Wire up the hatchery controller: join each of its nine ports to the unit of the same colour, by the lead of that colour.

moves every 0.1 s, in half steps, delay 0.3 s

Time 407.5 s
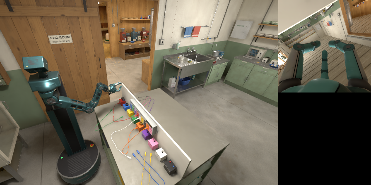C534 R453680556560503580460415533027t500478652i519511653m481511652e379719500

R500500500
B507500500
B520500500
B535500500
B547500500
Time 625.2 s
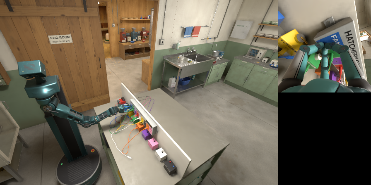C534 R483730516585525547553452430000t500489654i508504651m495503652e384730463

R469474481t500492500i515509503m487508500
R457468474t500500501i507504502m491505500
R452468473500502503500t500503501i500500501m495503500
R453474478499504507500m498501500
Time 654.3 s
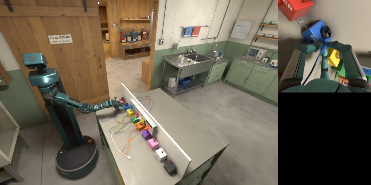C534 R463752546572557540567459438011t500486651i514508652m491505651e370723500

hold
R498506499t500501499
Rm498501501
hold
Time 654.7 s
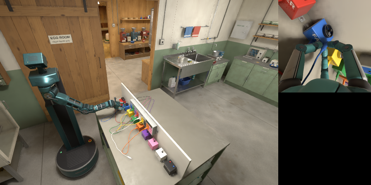C534 R462753546572557540567459438013t500484651i516509652m491505651e369724500

Ri498499499
hold
hold
Ri497498499
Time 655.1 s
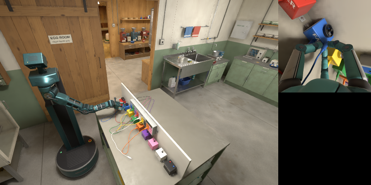C534 R462753546572557540567459438014t500484651i516509652m490506651e369724500

Rt500496502i500500501m502499502
R500502500m502499501
R500500500m503498501
Ri500500499m504497500
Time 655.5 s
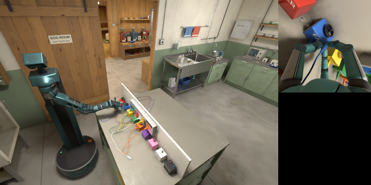C534 R462753546572557540567459438015t500483651i516509652m490506652e369724500

Rm505497500
R500498503t500503499i495497498m504498498
R499496502t500506498i491495497m507496495
R497492500t500507497i491495496m507496494
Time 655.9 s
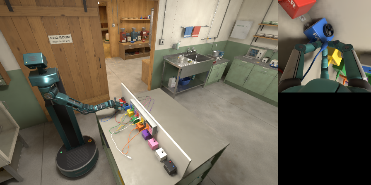C534 R462753545572558539567459438016t500480653i517510653m492505653e368724500

R487490494t500507497i491495496m507496495
R475486486i491495495m507496496
R467488480t500506497i490494495
R461494478t500507497i489494494m508496496
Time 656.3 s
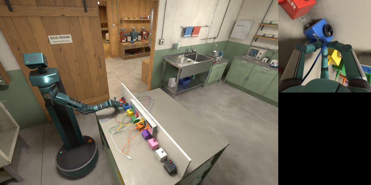C534 R461752545571558540567459439007t500484651i513508651m496502650e368725500

R466500481t500508496i489494494m508495495
Rt500509496i488493494
R496500499
hold
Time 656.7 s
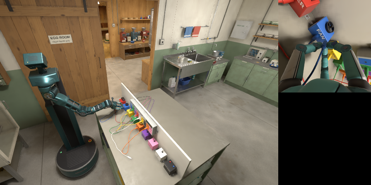C534 R453750541572557540567459438005t500485651i512507651m497502650e362731497

hold
hold
R491488495t500513493i484490489m512492491
R483476489t500514493i483490488m513492490
R480462477501500498500t500515493i482489488m514492490
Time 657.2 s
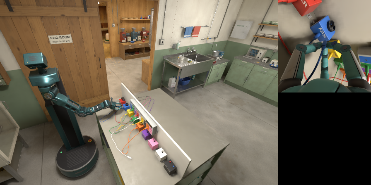C534 R453751541572557540567459438004t500485651i511506651m497501650e362731497

R482452469503500497500t500512494i483490488m515491488
R504446456505500491500t500512493i482489487m516491487
R530446444506500487500t500496503i503502503m496503504
R550444435509500484500t500499503i500500503m498501504
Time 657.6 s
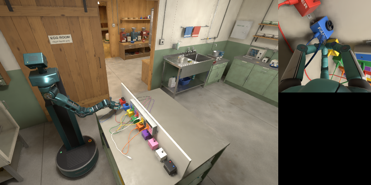C534 R450745537572557540567459438000t500489649i509505650m500500648e360732495

R560444430510500482500
R563446430511500481500t500504500i496498500m502499501
R561450434511500481500t500505500i494497499
R539470457506500487500t500506500
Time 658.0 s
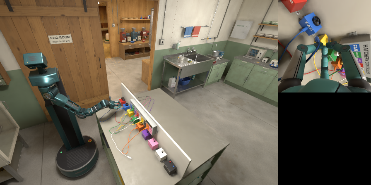C534 R457733525577547543563456436003t500486652i511507653m497502652e366728488

R514490483t500506500i493496499
Rt500508498i493496498
Rt500509498i492495498m503498499
Rt500509498i491495498
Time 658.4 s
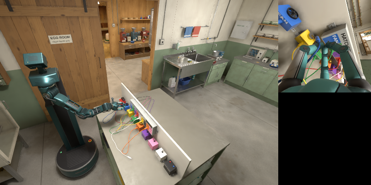C534 R467724514581536546558453434001t500489654i510506654m497502653e371722482

Rt500515492i482490489m517490489
Rt500528481i467481472m532481472
Rt500538470i457475453m543475453
hold
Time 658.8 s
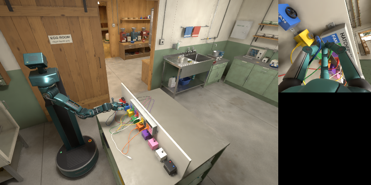C534 R467724515582536545558453433000t500492655i507504656m495503655e371723482

hold
hold
hold
hold
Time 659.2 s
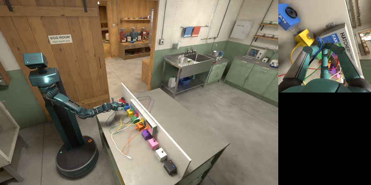C534 R467724515582536545558453433000t500494654i506503654m496503654e371723482

hold
hold
hold
hold
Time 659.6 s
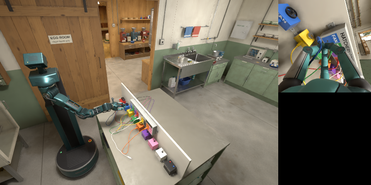C534 R467724515582536545558453433000t500494654i506503654m496503654e371723482

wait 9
R491506508
R481514516
R471522525501500498500
R464526530
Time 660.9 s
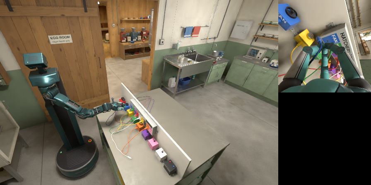C534 R467725515582536545558453433000t500494654i506503654m496503654e370723483

R459528533
R456528536500500503500
R451526539498502506500
R447524541496500507500
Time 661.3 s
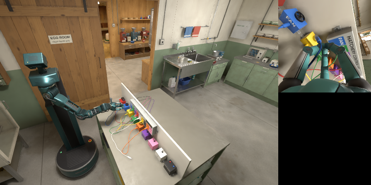C534 R459730521582535546557453433000t500494654i506503654m496503654e363730486

R444524544495500509500
R444524544495500509500
R442524543495500509500
R444524541495500509500
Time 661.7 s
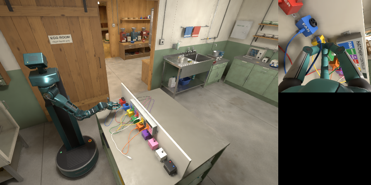C534 R448735529580540544559454434000t500494654i506503654m496503654e355737490

R447524541495500509500
R448526540497498510500
R455528535494498513500
R463530531493500515500
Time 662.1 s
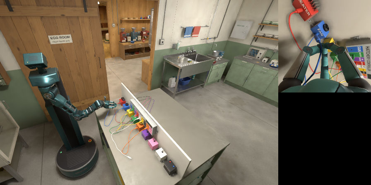C534 R436741538578547542562455435000t500494654i506503654m495503654e347741495

R471532525491500516500
R476534522491500516500
R480534520490500518500
R479536519490500518500
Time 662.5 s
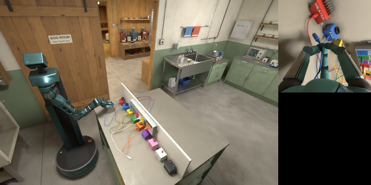C534 R428748545572557540567459438000t500494654i506503654m495503654e343743498

R481532516490500518500
R482532511490500518500
R483526504489502517500
R486524498490502515500
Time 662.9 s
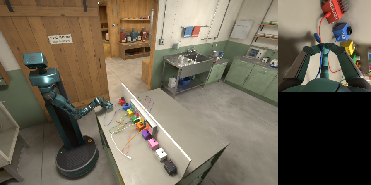C534 R423755549564568535571463441000t500494654i506503654m495503654e344742501

R487522494490504515500
R485520493491504513500
R481514492495506509500
R478512489499506507500
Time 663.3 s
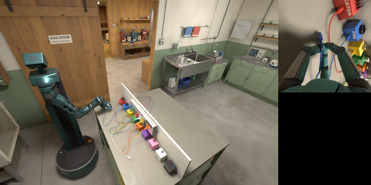C534 R420760549558576529574466442000t500494654i506503654m495503654e345742502

R476510488503506505500
R478508486505506504500
R481506489503506503500
R485504493503504503500
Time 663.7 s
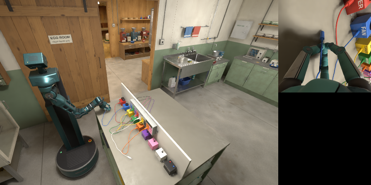C534 R415764546553581525574470439000t500494654i506503654m495503654e343743502

R493502496
hold
hold
R500496500
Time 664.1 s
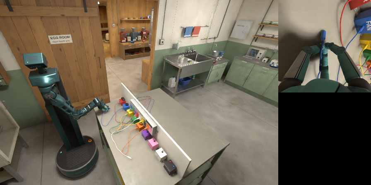C534 R412765544552581525572473437000t500494654i506503654m495503654e340744500

R500492500t500535473i459476456m542476455
Rt500523482i470483471m530483470
Rt500496496i498499492m502499492
Rt500476500i519511498m480511498
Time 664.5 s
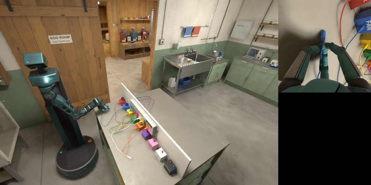C534 R412764544552582525572473437000t500494654i506503654m495503654e340744500

Rt500478500i521512500m478513500
Rt500482501
hold
hold
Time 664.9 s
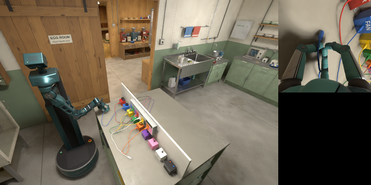C534 R412764544552582525572473437027t500476653i518510651m483510651e340744500

hold
hold
hold
hold
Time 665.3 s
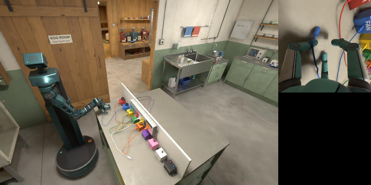C534 R412764544552581525572473437045t500469652i527516653m473516652e340744500

R500492494513508498500t500497500i502501500m498501500
R503486490524514497500t500491500i507504500m493504500
R502488491518512497500t500487500i512507500m488507500
Rt500486500i513507500m487507500
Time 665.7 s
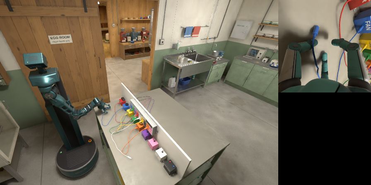C534 R412764544553581525572473436046t500469652i527516653m473516652e340744500

Rt500491500
hold
hold
hold
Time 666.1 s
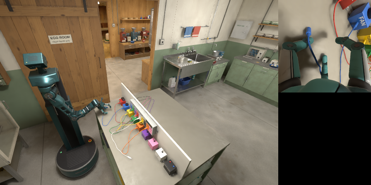C534 R413762543556577530567479429076t500453652i540523653m460523653e337746497

hold
hold
hold
hold
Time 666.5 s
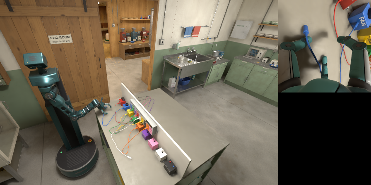C534 R413762543556577530567479429079t500452652i542524653m458524652e337746497

R500500500500504506500t500504500i496498500m503498500
R500498500504510511500t500509500i492495500m508495500
R502496501504516517500t500512500i489494500m510494500
R503496503505522522500t500508500i493496500m507496500
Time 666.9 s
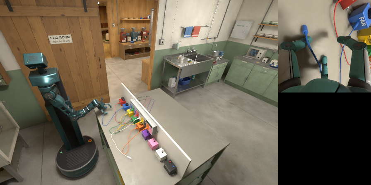C534 R413762543555578529567480428078t500453652i541524653m459524653e337746498

R502496504506526526500t500514496i482490494m517490494
R500496503508526525500t500527490i467481484m533481484
R499496502509528521500t500534484i460477474m540477475
R497500500509532518500t500522491i475486485m525485486
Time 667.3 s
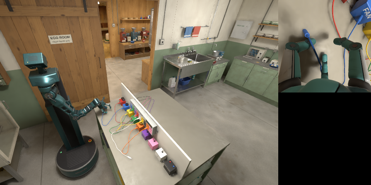C534 R413761544546585524557493418051t500466652i529517652m471517652e341744499

R494502500510534516500t500506500i492496499m508495499
R494502500510534513500t500498505i499499504m502499504
R496502499511534512500t500496505i502501505m498501505
R496500499511534512500t500499504i501500504m499500504
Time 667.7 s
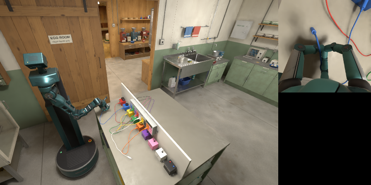C534 R412761544539590520537505407000t500491644i505503642m494504642e342744499

R494500500511534512500i500500503m500500503
R494502500511534512500i500500502m500500502
R494502500510532513500t500499501i502501502m499501502
R496502499508530512500m498501501
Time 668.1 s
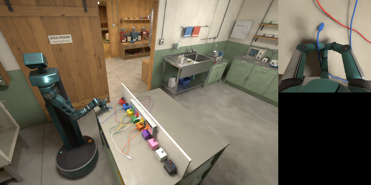C534 R411762544535592518512515402003t500488650i507504648m492505649e339745499

R496502499506524508500t500498501i503502502m497501501
R497500500506518505500m498501501
R497500500503510503500t500499501m498501501
Rt500499501
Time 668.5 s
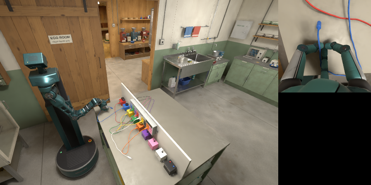C534 R410762544531594517491520403006t500488651i509505650m491505650e337746499

Ri501501501
R501500498500500500500m499501501
Rt500499500
R500496500t500492501i507504501m492504502
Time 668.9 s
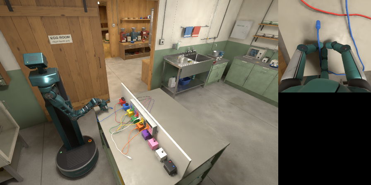C534 R409762544530594517485522404010t500486652i511506651m489507651e336746499

R500494500t500479502i519511502m481511502
Rt500472500i526515500m475515500
R500498500t500477499i522512499m479512499
Rt500488499i513507499
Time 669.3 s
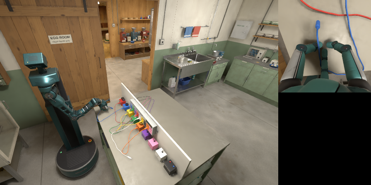C534 R409762544530594517484522404027t500477653i518510653m481511653e336746499

hold
Rm498501500
hold
R499498502
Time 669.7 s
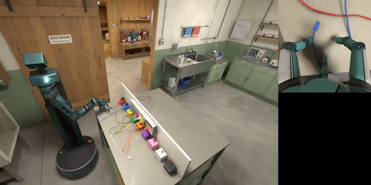C534 R409761544530594517484522404073t500455653i539522652m461522652e336746499

R495494509
R491488516
R485476521
R482464521
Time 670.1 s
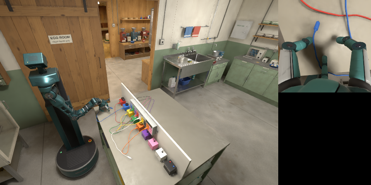C534 R409761544530594517485522404074t500455653i539523652m461523652e336746499

R484448515
R484440510
R488444505
R490456502
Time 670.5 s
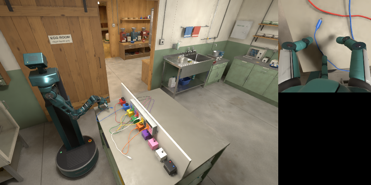C534 R406754548530594517485522404074t500455653i539523652m461523652e338745502

R494474500
hold
hold
R500500500
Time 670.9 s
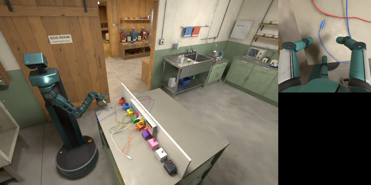C534 R404744549530594517484522404074t500455653i539523652m461523652e342742504

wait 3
R499504504495498496500t500506500i495497500m505497500
R498506506489494491500t500511500i490494500m510494500
R497512510483490483500t500512500i490494500m510494500
R495514515478488479500t500513500i490494500m510494500
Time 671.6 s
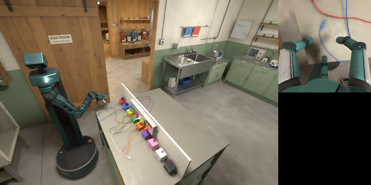C534 R404744549531594516485521403072t500456653i539522652m461522652e342742505

R496516517475486476500t500513500i490494500m510494500
R496516517475484476500t500506500i490494500m510494500
R494518516475484476500t500505500i495497500m504497500
R494518516475486474500i499499500
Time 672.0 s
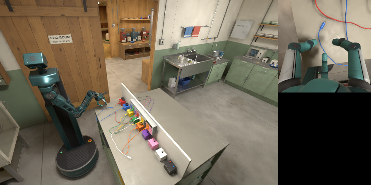C534 R403746551541591507494510401046t500470653i528516653m472516652e339743507

R496518517475486474500t500509497i492495496m508495496
R496518517475486476500t500501500i498499500m502499500
R494520516475486476500t500505498i494496498m506496498
R495518515475484474500t500497501i502501502m498501502
